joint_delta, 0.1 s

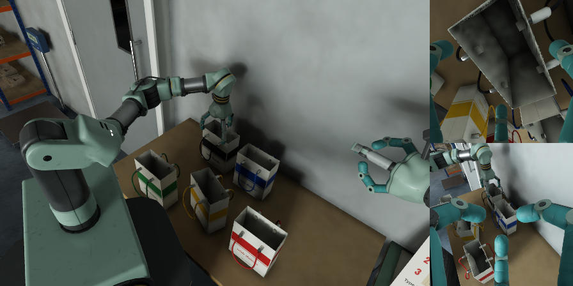R joints 95 39 -54 68 -73 91 -127, 584 -133 1411, 11 95 -29, 80 -26 -54, 40, tips 0 -28 132, 24 14 133, -24 14 132. L joints 84 53 -75 77 -139 123 -2, 554 407 1061, 0 0 -100, 95 30 0, 122, tips 0 69 147, 60 -34 147, -59 -34 147. Torso joints 452. Base. Camera 91 -340 1801, 38 63 -68, 88 -47 6

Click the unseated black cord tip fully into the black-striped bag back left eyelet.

R500500500500500500500501t500499500i500500500m500500500 L442498519500504445529490t500495500i496502500m503502500 B500500500
